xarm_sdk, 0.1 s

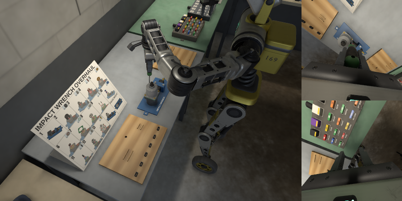R 329 -428 190, 0 0 -100, -77 -64 0, 46. L 438 264 242, 1 2 -100, 50 -87 -1, 32. Base. Camera 126 927 911, 26 -56 -79, -91 -42 0
right.set_servo_cartesian([329.2, -428.4, 190.3, -179.9, 0.1, -50.4])
right.set_gripper_position(353)
left.set_servo_cartesian([437.9, 264.2, 242.0, -179.4, -1.2, 29.9])
left.set_gripper_position(244)
base.move(0.0, 0.0, 0.0)

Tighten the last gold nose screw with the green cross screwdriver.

right.set_servo_cartesian([339.7, -401.1, 193.4, -180.1, 4.7, -50.3])
left.set_servo_cartesian([438.9, 262.9, 253.0, -179.4, -1.2, 32.0])
left.set_gripper_position(0)
